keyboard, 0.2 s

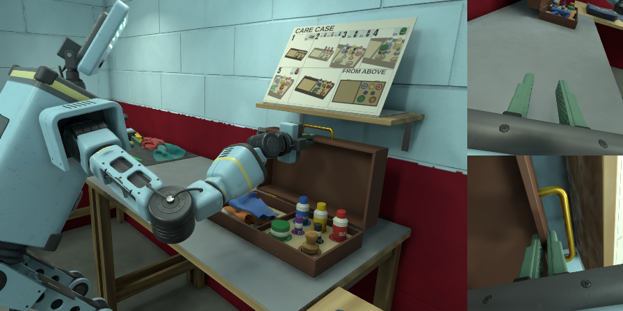R 240 203 1005, 75 2 66, 1 -100 1, 8. L -448 353 1522, 74 28 -61, -64 1 -77, 31. Base. Camera 477, 1 25 97, 100 -3 0

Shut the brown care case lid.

R> a2 r1 s1 x7
